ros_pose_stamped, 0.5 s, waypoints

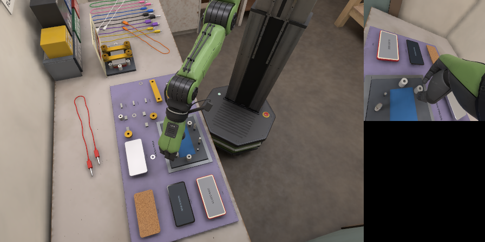R 721 -76 56, 0 0 -100, 99 17 0, 12, tips 15 28 125, 15 66 125, 6 43 74, -10 40 66. Base. Camera 953 80 728, -44 -25 -86, -50 87 1
pose: {position: {x: 0.7206, y: -0.0758, z: 0.0559}, orientation: {x: -0.644, y: -0.765, z: 0.001, w: 0.002}}
gripper: {position: 0.0123}
thumb: {thumb_x: 0.0152, thumb_y: 0.0275, thumb_z: 0.1247}
index: {index_x: 0.0150, index_y: 0.0662, index_z: 0.1254}
middle: {middle_x: 0.0062, middle_y: 0.0434, middle_z: 0.0737}
ring: {ring_x: -0.0099, ring_y: 0.0404, ring_z: 0.0657}
base: {forward: 0.0000, left: 0.0000, turn_left: 0.000}

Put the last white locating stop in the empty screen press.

pose: {position: {x: 0.7106, y: -0.1500, z: 0.0892}, orientation: {x: -0.703, y: -0.711, z: 0.000, w: 0.000}}
gripper: {position: 0.0154}
thumb: {thumb_x: 0.0152, thumb_y: 0.0255, thumb_z: 0.1247}
index: {index_x: 0.0150, index_y: 0.0683, index_z: 0.1254}
middle: {middle_x: 0.0058, middle_y: 0.0432, middle_z: 0.0734}
ring: {ring_x: -0.0098, ring_y: 0.0404, ring_z: 0.0658}
